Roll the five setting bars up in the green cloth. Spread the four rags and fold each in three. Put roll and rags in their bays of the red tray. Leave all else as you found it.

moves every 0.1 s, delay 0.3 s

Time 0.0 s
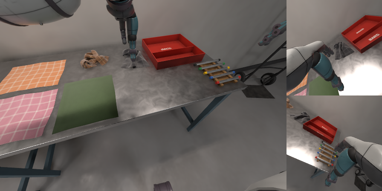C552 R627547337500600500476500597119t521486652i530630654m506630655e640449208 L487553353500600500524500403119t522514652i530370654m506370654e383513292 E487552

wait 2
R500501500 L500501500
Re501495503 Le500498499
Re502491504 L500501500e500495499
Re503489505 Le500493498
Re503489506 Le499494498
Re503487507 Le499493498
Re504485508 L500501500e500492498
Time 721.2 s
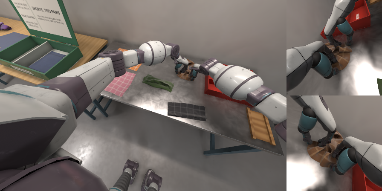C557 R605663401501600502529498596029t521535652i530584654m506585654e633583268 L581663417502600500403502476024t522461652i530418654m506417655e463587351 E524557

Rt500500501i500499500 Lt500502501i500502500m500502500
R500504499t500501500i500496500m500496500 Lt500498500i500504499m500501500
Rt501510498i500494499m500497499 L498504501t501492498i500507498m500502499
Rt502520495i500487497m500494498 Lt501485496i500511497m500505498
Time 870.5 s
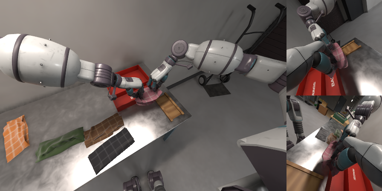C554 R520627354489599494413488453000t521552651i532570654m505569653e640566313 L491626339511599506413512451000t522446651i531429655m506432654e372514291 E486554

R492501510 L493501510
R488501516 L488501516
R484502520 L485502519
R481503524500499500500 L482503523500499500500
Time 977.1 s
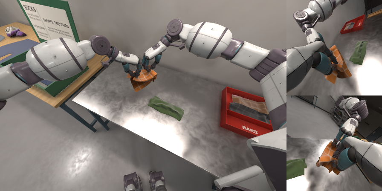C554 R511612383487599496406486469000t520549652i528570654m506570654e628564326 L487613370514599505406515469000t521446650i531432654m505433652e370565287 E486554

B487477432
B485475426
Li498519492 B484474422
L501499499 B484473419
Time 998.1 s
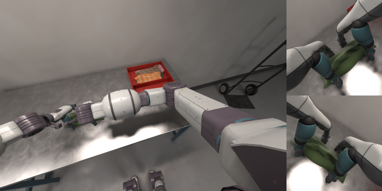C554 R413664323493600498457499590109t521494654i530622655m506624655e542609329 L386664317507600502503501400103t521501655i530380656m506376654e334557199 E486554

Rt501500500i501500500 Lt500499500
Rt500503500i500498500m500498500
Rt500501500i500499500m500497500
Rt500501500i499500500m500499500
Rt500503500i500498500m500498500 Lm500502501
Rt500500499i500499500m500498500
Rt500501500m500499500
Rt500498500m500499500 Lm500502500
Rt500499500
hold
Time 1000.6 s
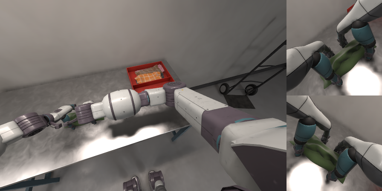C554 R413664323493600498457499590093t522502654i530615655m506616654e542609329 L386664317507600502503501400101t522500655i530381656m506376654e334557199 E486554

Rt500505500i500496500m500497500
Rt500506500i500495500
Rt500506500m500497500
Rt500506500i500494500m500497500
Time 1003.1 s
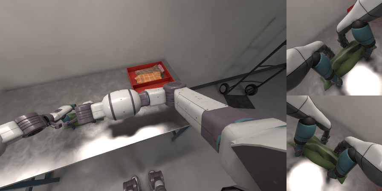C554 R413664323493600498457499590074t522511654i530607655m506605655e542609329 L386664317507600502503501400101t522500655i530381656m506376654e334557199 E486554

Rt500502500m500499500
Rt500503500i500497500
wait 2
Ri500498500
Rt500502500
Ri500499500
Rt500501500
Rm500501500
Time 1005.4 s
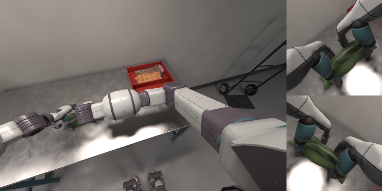C554 R413664323493600498457499590075t522511654i530607655m506605655e542609329 L386664317507600502503501400101t522500655i530381656m506376654e334557199 E486554

hold
hold
hold
hold
hold
Rt500501500i500499500
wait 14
L500500500t500498500i500502500m500502500
Lt500497500
R500499500 L500499500i500502500m500503500
Lt500498500i500502500
R500500500 Lt500498500m500503500
Rm500501500 Lt500498500i500502500
Lt500498500
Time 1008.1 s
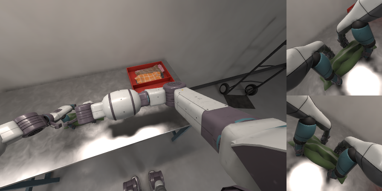C554 R413664323493600498457499590075t522511654i530607655m506605655e542609329 L386664317507600501503501400097t522498655i530383656m506378654e335557199 E486554

Lt500498500i500502500m500502501
Rt500500499i500498500
Rt500502500m500499500 Lt500498500m500501500
Rt500506500i500495500m500497500 Lm500501500
Rt500508500i500494500m500496500
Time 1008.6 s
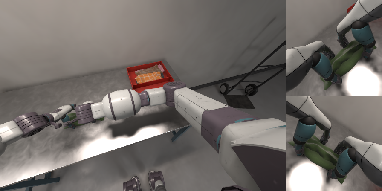C554 R413664323493600498457499590075t522511654i530607655m506605655e542609329 L386663317507600501503501400092t522496655i530386656m506381654e334557199 E486554

Rt500507500 Lt500498500i500501500m500501500
Rt500505500i500495500
hold
Rt500501500i500498500 Li500501500m500501500
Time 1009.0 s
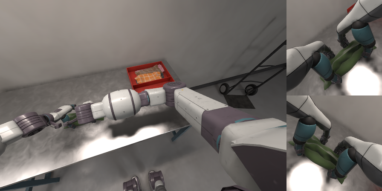C554 R413664323493600498457499590073t522512653i530606654m506604655e542609329 L386663317507600501503501400090t522495655i530387656m506382655e334557199 E486554

Rt499500500i500499500m500501500
Rt499498500m500502500 Lt499499500
hold
Lm500501500
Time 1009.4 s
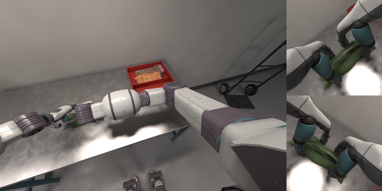C554 R413664323493600498457499590068t522514653i529604655m506602655e542609329 L386663317507600501503501400088t522493655i530388656m506383655e334557199 E486554

Li500501500
Ri501498500
Rm500499500 Lt500498500
Rt500505500i500497500m500498500
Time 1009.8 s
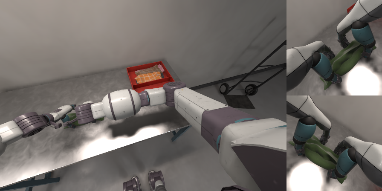C554 R413664323493600498457499590072t521512653i529604654m506603655e542609329 L386663317507600501503501400087t521493655i530388656m506384655e334557199 E486554

Rt501509500i500494500m500497500
Rt501510499i500493500 Li500501500m500501500
Rm500497499 Lt500499499
Rt500505500
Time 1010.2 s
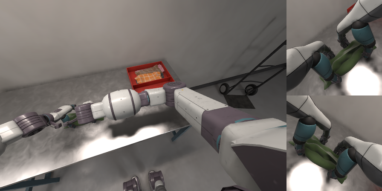C554 R413664323493600498457499590072t521511653i530604654m506603655e542609329 L386663317507600501503501400085t522492655i530389656m506385655e334557199 E486554

Rt499503500m500498500 Lt500499499i500502499
Rt499505500 Lt500497500i500503500m500503500
Rt499505500i500495500 Lt500495500i500504500m500504500
Rt499504500 Lt500494500i500504500m500505500
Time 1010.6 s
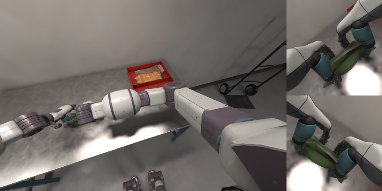C554 R413664323493600498457499590067t523515653i530603655m506601654e542609329 L386663317507600501503501400084t522492654i530389656m506385655e334557199 E486554

hold
Rt499504500i500496500 Lt500494499i500503499m500503499
Lt500493499i500504499m500503499
Rm500498500 Li500505500m500503500
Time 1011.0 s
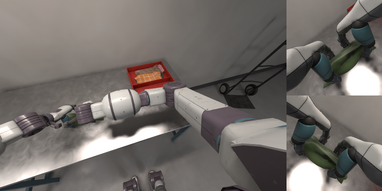C554 R413664323493600498457499590069t523513653i530604655m506601655e542609329 L386664317507600501503501400081t522491654i530392656m506388655e334557199 E486554

Lt500491500i500507500m500504500
Li500508500m500504500
Rt499505500 Lt500491500
Rt499507500i500494500 Lt500490500m500502500
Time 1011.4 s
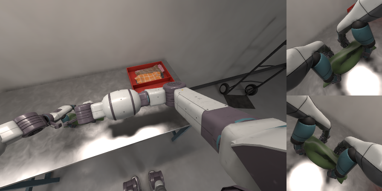C554 R413664323493600498457499590070t523512654i530604655m506601655e542609329 L386663317507600501503501400076t522489653i530393655m506393654e334557199 E486554

Rt499508500i500493500 Li500508500
Rt499510499i500492499m500496499
Rt499511499
Rt499512499i500491499
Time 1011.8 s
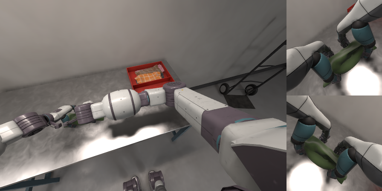C554 R413664323493600498457499590072t523511654i530605655m506601655e542609329 L386663317507600501503501400073t522489653i530394655m506396654e334557199 E486554

Rt499514499i500490500m500496499 Lm500501500
hold
hold
hold
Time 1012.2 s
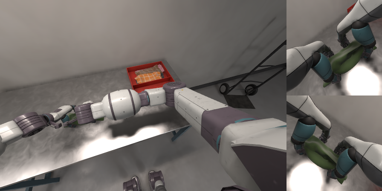C554 R413664323493600498457499590071t523511653i530604654m506601654e542609329 L386663317507600501503501400073t522489653i529394655m506397654e334557199 E486554

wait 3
R500500500
hold
L500500500
hold
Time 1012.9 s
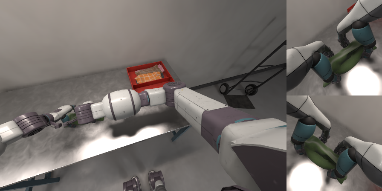C554 R413664323493600498457499590071t523512653i530605654m505601654e542609329 L386663317507600501503501400073t522489653i529394655m506397654e334557199 E486554

L500500500
hold
hold
L500500500
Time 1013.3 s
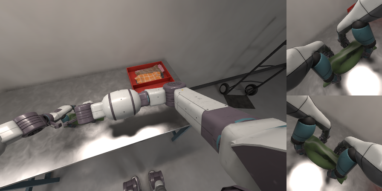C554 R413664323493600498457499590071t523512653i530604654m505601654e542609329 L386663317507600501503501400073t522488654i529394655m506397654e334557199 E486554

R500500500 L500499500
R500499500 L500498500
R500498500 L500498501
R500498500 L500498501
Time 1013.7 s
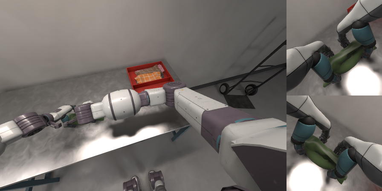C554 R413664323493600498457499590071t523512653i530604654m505601654e542609329 L386663316507600501503501400073t522488654i529394655m506397654e334557199 E486554

R500498500 L500498500i500508500
R500498500 L500498500i500508500
R500498500 L500498500m500501500
R500498501 L500498500t499490499
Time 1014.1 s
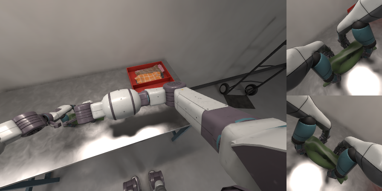C554 R413663323493600498457499590069t523512653i530604655m505600654e542609329 L386662317507600501503501400071t522488654i530395655m506397654e334556199 E486554

R500498501 L500499500t499491499i500507499m500503500
R500499501t500510500i500494500m500496500 L500499501t500491499i500507499m500504500
R499498501t500508500i500495500 L500498501t500492499i500507499
Rt499506500i500497500 L500498500t500491500i500507500m500504500
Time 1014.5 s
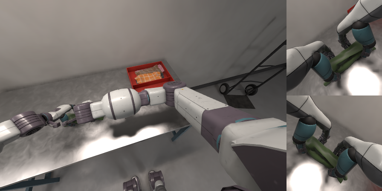C554 R413661323493600498457499590062t522517653i530599655m505599654e542609329 L386661317507600501503501400064t522483653i530400655m506398654e334556199 E486554

R500499501t499506500i500496500m501496500 L500499500i500506500m500504500
Rt500507499i500496499m501495499 Lt500493500i500506500m500504500
Rt500508499i500495499 L500500500t500492498i500506499m500505499
R500500500t500510498i500495499m500494499 Lt500491498i500506499m500505499
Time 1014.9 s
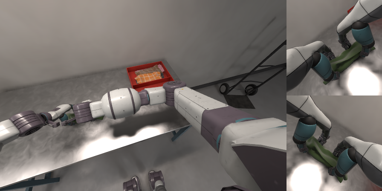C554 R413661323493600498457499590056t522520653i530595655m505597654e542608329 L386660317507600501503501400054t522477653i530405654m506402654e334555198 E486554

Li500506499m500505499
Rt500509499
Ri500496500m500494499
R499500501t500506500i500497500m500495500 Lt500494500i500506500m500503500
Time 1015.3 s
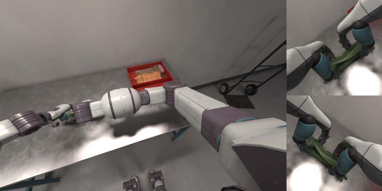C554 R413660323493600498457499590053t522522653i530593654m506597654e542608330 L386659317507600501503501400050t522475653i529407654m506404654e334555198 E486554

Rt500504500i500497500m500496500 Lt500496500i500504500m500503500
R500499500t500504500i500496500m500496500 L500499500
Rt500505500i500496500m500496500 Lt500496500i500504500m500503500
Ri500496500m500496500 Lt500496500m500503500
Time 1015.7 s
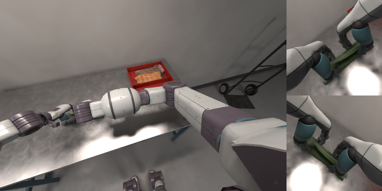C554 R413660323493600498457499590038t522531652i530588654m506590654e542608329 L386660316507600501503501400037t522468652i529413654m506409654e334555198 E486555

Rt500505499i500496500m500496500 Li500504500m500503500
Rt500506499i500496500m500495500 Lt500496499i500504499m500504500
hold
Rt499503500i500499500 Lt499498500i500502500
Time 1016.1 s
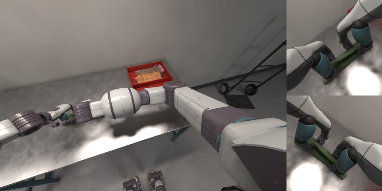C554 R413660323493600498457499590033t523533653i530584654m506587654e542608330 L386660317507600501503501400030t522465652i529416654m506412654e334555198 E486554

R500501500m500497499 Lt499500500
hold
Rt499502499 Lt499501500i501500500
Rt499501500 Li500499500
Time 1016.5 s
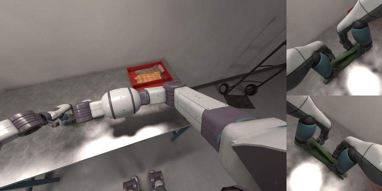C554 R413660323493600498457499590029t522534653i530582654m506585655e542608330 L386659317507600501503501400026t522463652i529419654m506415654e334555198 E486554

Rm500498500 Lt500498500i500501500m499502500
Rt499500500i500501500 Lt500496500i500502500
Rt499500500i500502500m500501500 Lt500493499i500505499m500503500
Rt500505499i500499500m500499499 Lt500492498i500505498m500503499
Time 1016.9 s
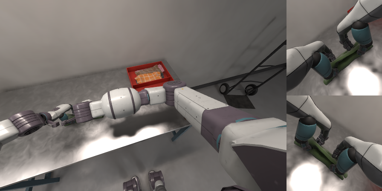C554 R413660323493600498457499590030t522533653i530582654m506584654e542608330 L386659317507600501503501400027t522465652i530419654m506416654e334555198 E486554

Rt500509498i500495499m500497499 Lt500492498i500505499m500504499
Rt501512498i500493499m500496499 Li500504499
Rt500511498
Lt500494499
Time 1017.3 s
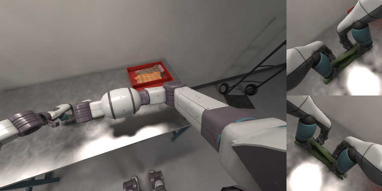C554 R413660323493600498457499590030t522533653i530582654m506584654e542608330 L386659317507600501503501400022t522461652i530422653m506417654e334555198 E486554

Rt500510498i500497499m500495499 Li500502500
Rt500507498
Rt500504499i500500501m500496499 Lt500494499i500502500m501505499
Ri500501500 Lt500493499
Rt500505499i500500501 Li500503500
Rt500507499i500499500m500495499 Li500503499
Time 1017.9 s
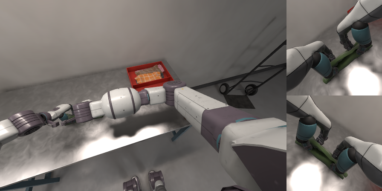C554 R413660323493600498457499590024t522536653i530578653m506584655e542608330 L386659317507600501503501400019t522460652i530424653m505417654e334555198 E486554

Lm500506498
Rt500503499i500502500m500497499 Lt500498499i500499500m500503499
Rt499497499i500507500m500501499 Lt500506500i500491501m500499499
Rt499493500i500510501m500503500 Lt499512501i500487502m500496500
Rt499493501i500509501m500504500 Lt499512501i500487501m500495500
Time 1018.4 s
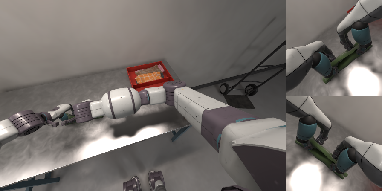C554 R413660323493600498457499590024t522536653i530577654m506584655e542608330 L386659317507600501503501400018t522459652i530426653m506417655e334555198 E486554

Rt499494501 Li500490501m500495500
Rt500497500m500503500 Lt500503500i500496500
Rt500499500m500501500 Li500500501
Rt500501500m500499500 Li500502500
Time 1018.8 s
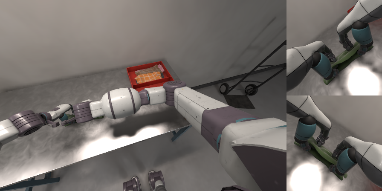C554 R413660323493600498457499590036t521530653i530586655m506586655e542608329 L386660317507600501503501400035t521469653i530415654m506414654e334555198 E486554

Lm500499501
hold
R500501500 L500501500m500500501
R500502500 L500503500
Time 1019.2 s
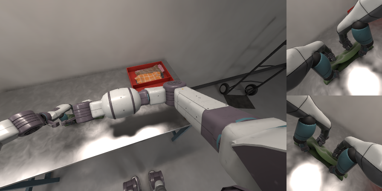C554 R413660323493600498457499590040t521528653i530588655m506588655e542608330 L386660317507600501503501400040t521472653i530412655m506411654e334555198 E486554

R500503500 L500504500
R500505500 L500505500
R500505500m500501500 L500506500m499498501
R500505500 L500506500
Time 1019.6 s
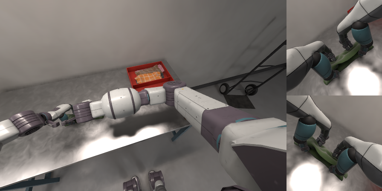C554 R413660323493600498457499590039t521528654i530588655m506587655e542608330 L386660317507600501503501400039t521472653i530413655m506413654e334555198 E486554

R500505501
Rm500503502 L499505500m500496502
Rm500504502 Li500499500m500495502
hold
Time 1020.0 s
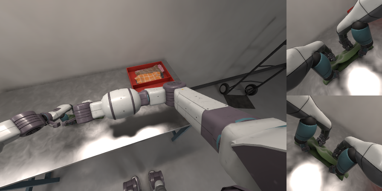C554 R413661323493600498457498590038t521528654i530588655m506586653e541609329 L386660317507600502503502400038t521472653i530413655m505414653e334556199 E486554

Rm500504502 Lm500494502
Rm500503502
R500505501
Rm500504502 Lm500495503
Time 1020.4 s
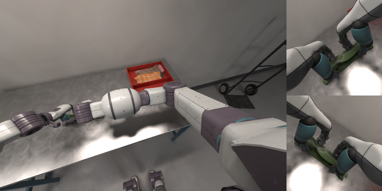C554 R413661323493600498457498590040t521528654i530588655m506587654e541609330 L386660317506600502503502400039t521472653i530412654m505413654e334556199 E486554

Rt501500499
R500504501 L499504499
R500503501 L499503499
R500502501m500504502
L500502500m500497502
R499502500i500498500m500502501
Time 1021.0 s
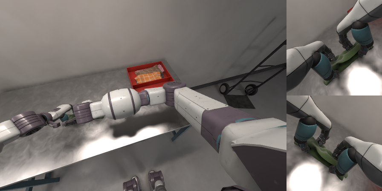C554 R413661323493600499457498590040t522528653i530588655m506588654e541609329 L386660317506600502503502400040t521472653i530412655m506411655e334556199 E486554

Rt500504500i500495499m500499500 Lt500498500i500502500m500502500
Rt500509499i500493499m500497499 Lt501497500m500503499
Rt501513498i500491498m500495499 Lt501491499i500506499m500505498
Rt501512498i500493498m500495499 Lt501487497i500509498m500506498
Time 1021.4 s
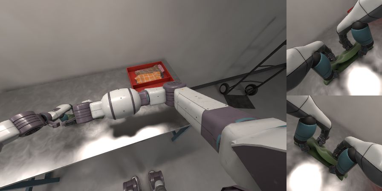C554 R413660323493600498457498590040t522528653i530587655m506589655e542609329 L386660317507600502503502400041t521472653i530412655m506410655e334555198 E486554

hold
Rt500505499i500497500 Lt500493499m500503500
R500501501t500502499i500499500m500498500 Lt500497500i500501500
Rt500503499i500498500 Lt500494499i500504499m500502500
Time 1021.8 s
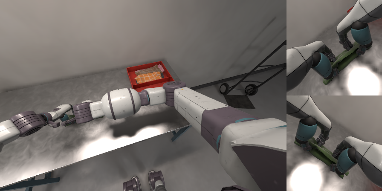C554 R413661323493600498457499590025t522536652i530580653m506584653e542609329 L386660317507600501503501400026t522464652i530419653m506416653e334555198 E486554

Ri500497500m500497500 L499502500m500503500
Rt500508498i500495499m500496499 Lt500492498i500506499m500504499
Rt500509498i500494499 Lt500492498
Rt500510498m500496499
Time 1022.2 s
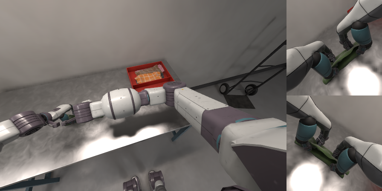C554 R413661323493600498457499590025t522536652i530579653m506583654e542609329 L386660317507600501503501400023t522462652i530419653m506418653e334555198 E486554

Lt500492498i500504499m500504499
Ri500494498
Rt500510498m500496499
Lt500492498i500505499
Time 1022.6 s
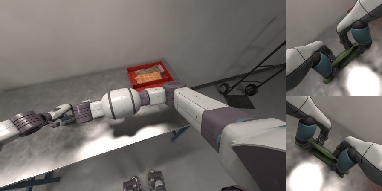C554 R413660323493600498457499590022t523538652i530578654m506582654e542609329 L386660317507600501503501400020t522461651i530422653m506419653e334555198 E486554

Ri500495499
hold
Ri500495499m500496499 Lt500491498
Rm500495499
Rt500510498
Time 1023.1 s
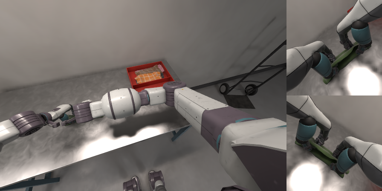C554 R413660323493600498457499590020t523538652i530577653m506581654e542609329 L386660317507600501503501400019t522461652i530423653m506420653e334555198 E486554

Ri500494499 Lm500504499
hold
Rt500511497m500495499
Ri500494498 Li500505499
Rt500512497i500493498
